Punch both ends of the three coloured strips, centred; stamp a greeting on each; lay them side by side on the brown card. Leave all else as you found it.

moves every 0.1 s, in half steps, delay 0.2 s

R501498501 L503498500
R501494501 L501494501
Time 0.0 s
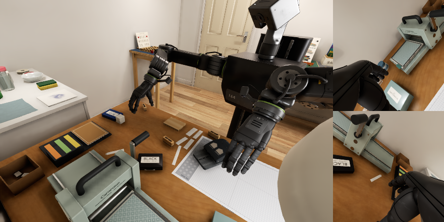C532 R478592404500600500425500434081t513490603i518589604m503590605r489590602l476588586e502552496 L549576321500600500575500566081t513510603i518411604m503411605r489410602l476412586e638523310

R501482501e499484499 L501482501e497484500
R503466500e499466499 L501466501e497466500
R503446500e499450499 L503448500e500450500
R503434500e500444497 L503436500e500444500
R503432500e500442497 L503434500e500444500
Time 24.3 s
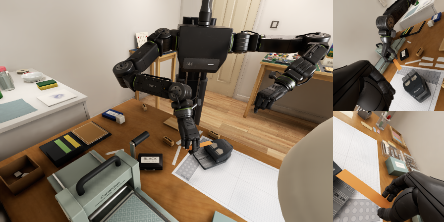C532 R526608354499600500535500406019t513523605i520554605m506555605r492534554l482533549e459562423 L591577380482598492589520540000t518463568i514460605m505463563r491466556l481468550e670525445

R502568491499500501500e523522499
R503550497
R503540500
R501526501
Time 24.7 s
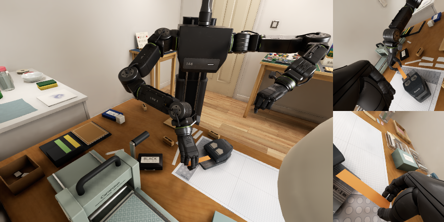C532 R527621351498600499535500406019t513523605i520554605m506555605r492534554l482533549e463567423 L591577380482598492589520540000t518463568i514460605m505463563r491466556l481468550e670525445

hold
hold
hold
hold
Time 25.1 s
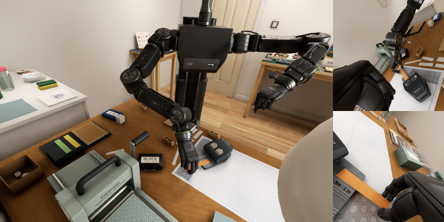C532 R527625351497600499535500406019t513523605i520554605m506555605r492534554l482533549e465569423 L591577380482598492589520540000t518463568i514460605m505463563r491466556l481468550e670525445

hold
hold
R496500502
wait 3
R507500507500502500500 L477510496
R515500511 L453524490
R525500514 L426544484
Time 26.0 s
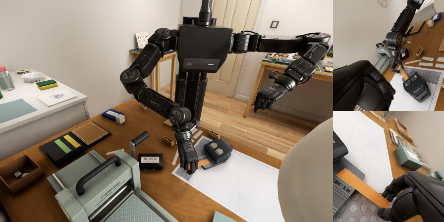C532 R527625351497600499534500406019t513523605i520554605m506555605r492534554l482533549e464569424 L591577380482598492589520540000t518463568i514460605m505463563r491466556l481468550e670525445

R528502514500500497500 L413558481
R529502515 L413574481500502500500e433504419
R526500516501500496500 L421586483e434518424
R523500513 L443602489e443530438
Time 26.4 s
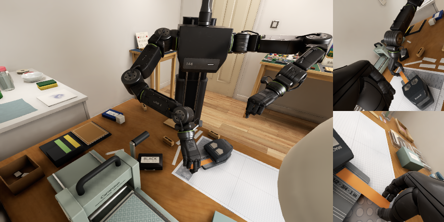C532 R530626353498600499534500406019t513523605i520554605m506555605r492534554l482533549e466570423 L581583377482598492589519540000t518463568i514460605m505463563r491466556l481468550e664525436

R518498510e511500497 L461608495
R512500508 L480600498
Rl501500499 L492584500
Rt500501500i499500500m500499500l501500500 L499550501
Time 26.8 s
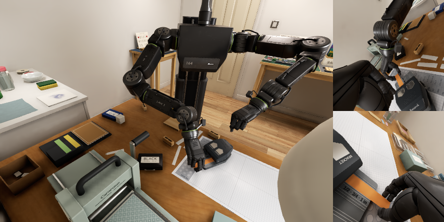C532 R535626355499600500534500406019t513523605i520554605m506555605r492534554l482533549e468570423 L570599374482598493590519540000t518463568i514460605m505463563r491466556l481468550e654529425

Rt500499500i500502500m500501500r500500501
Rt500498500i500503500m500502500l500500501
Rt500498500m500502500r500500501
hold
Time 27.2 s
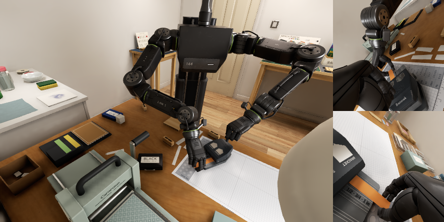C532 R535626355499600500534500406019t513523605i520555605m506555605r492534554l482533549e468571423 L569610374482598492590520540000t518463568i514460605m505463563r491466556l481468550e652536423

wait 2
L497498503
Rt500504500i500498500m500497500
Rt500505500i500496500m500495500
Ri500496500
Ri500499500m500499499
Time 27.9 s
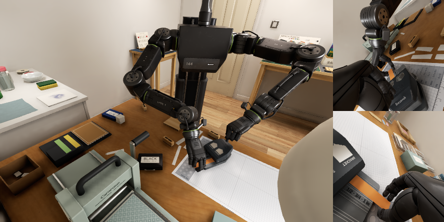C532 R535626355499600500534500406020t513523605i520556605m506556605r492534555l482533550e468571423 L569610374482598492590520540000t518463568i514460605m505463563r491466556l481468550e652536423

R499498501t500504499m500498499
R496498499500496500500l500500499
R496498496500492500500i500499500r500500499
R500498500
R507498504500494500500
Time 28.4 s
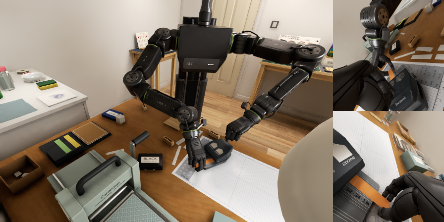C532 R535626355499600500535500406019t513524605i520555605m506555606r492534555l482533549e468571423 L569610374482598492590520540000t518463568i514460605m505463563r491466556l481468550e652536423

hold
hold
Rt500502500i499500500m500499500
Rt500499500i500501500m500501500r500500501l500500501
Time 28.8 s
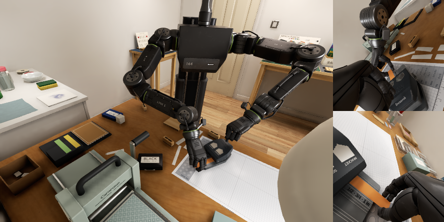C532 R536626355499600500538500407019t513524605i520555606m506555606r492534554l482533549e468570423 L569610374482598492590520540000t518463568i514460605m505463563r491466556l481468550e652536423

R500500503t500497500i500502500m500502500
Ri500502500
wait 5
L503512503
L506524505
L507532507
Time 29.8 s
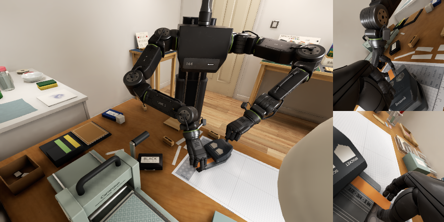C532 R536626355499600500538500407024t513521605i520557606m506557606r492534555l482533550e468570423 L569610374482598492590520540000t518463568i514460605m505463563r491466556l481468550e652536423

L507532507e494520497
L505534507e493518496
L503536506501500499500e494518497
L503538506e493528499
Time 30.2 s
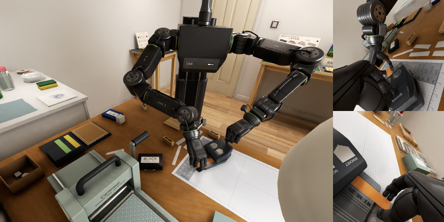C532 R536626355499600500538500407024t513521605i520557606m506557606r492534555l482533550e468570423 L570614375482598492590520540000t518463568i514459605m505463563r491466556l481468550e652539424

L503540506
R500498500
L502516504
hold
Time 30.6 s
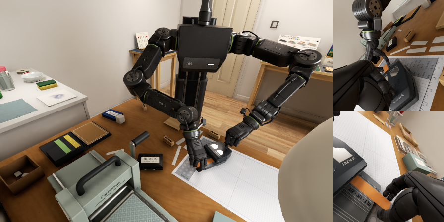C532 R536626355499600500538500407024t513521605i520557606m506557606r492534555l482533550e468570423 L571618375482598492590520540000t518463568i515461604m505463563r491466556l481468550e651541423

Li500498501
hold
Li500497501
L502504504
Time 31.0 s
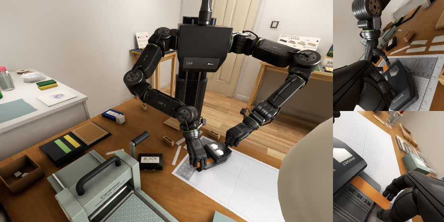C532 R536626355499600500538500407024t513521605i520557606m506557606r492534555l482533550e468570423 L571618375482598492590520540000t518463567i515461604m505463563r491466556l481468550e651542424

L505486507i499497501
Rt500504500i500497500m500497500 L503466506
Rt500504499i500498499m499498499 L499450504
Rt500504500i500497500m500497500 L496456502
Ri500499500m500499500 L496472502
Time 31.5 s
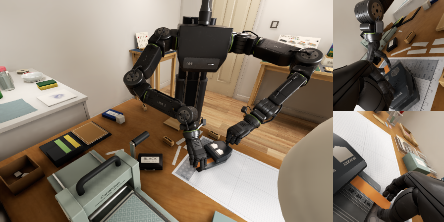C532 R536626355499600500538500407021t513523605i520556606m506556606r492534555l482533550e468570423 L572615375482598492590520540000t518463568i514456606m505463563r491466556l481468550e653540424

R503498503t500502500 Li500503499
R507498507t500503499i500498499m500498499l501500499
R510498509r500500499
Ri500498500
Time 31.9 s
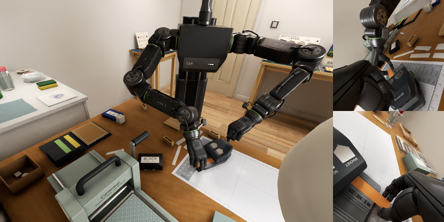C532 R536626355499600500538500407019t513523605i520555606m506555606r492534555l482533550e468570423 L571610375482598493590519540000t518463568i514459605m505463563r491466556l481468550e653536424

Ri500499500
R501500501t500501500i500501500m499500500r500500501
Rt500498500i500502500m500502500l500500501
Ri500503500m500502500
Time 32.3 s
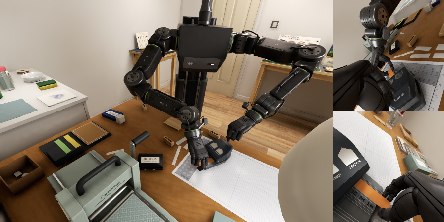C532 R537626356499600500538500407019t513523605i520555605m506555605r492534554l482533549e469570423 L571610375482598493590519540000t518463568i514460605m505463563r491466556l481468550e653536424

Rt500498500m500502500
hold
hold
hold
hold
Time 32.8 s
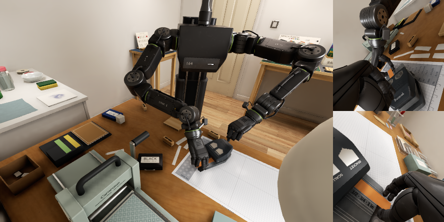C532 R538626356499600500538500407024t512521605i520558605m505558605r492534555l482533550e469570423 L571610375482598493590519540000t518463568i514460605m505463563r491466556l481468550e653536424

hold
L497498503
hold
hold
L497498503
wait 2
L500512503
L502524504
L503532506
L504532504e493520496
